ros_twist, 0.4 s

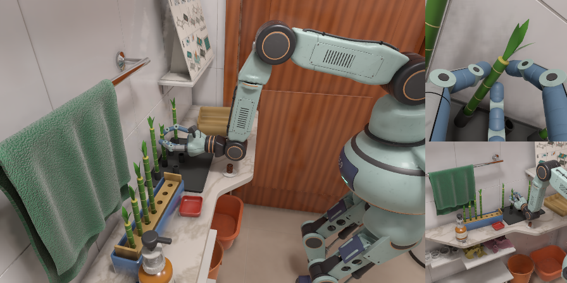R 680 -17 116, 100 -7 0, -7 -100 0, 21, tips 0 -16 147, 17 11 147, -17 11 147. Base. Camera 420 768 594, 10 -85 -51, -99 -12 1

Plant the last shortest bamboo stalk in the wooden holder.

twist: {linear: {x: -0.001, y: 0.000, z: 0.126}, angular: {x: 0.00, y: 0.00, z: 0.00}}
gripper: {position: 0.006}
thumb: {thumb_x: 0.000, thumb_y: 0.003, thumb_z: -0.001}
index: {index_x: -0.001, index_y: -0.003, index_z: -0.001}
middle: {middle_x: 0.001, middle_y: -0.003, middle_z: -0.001}
cmd_vel: {linear: {x: 0.000, y: 0.000}, angular: {z: 0.000}}
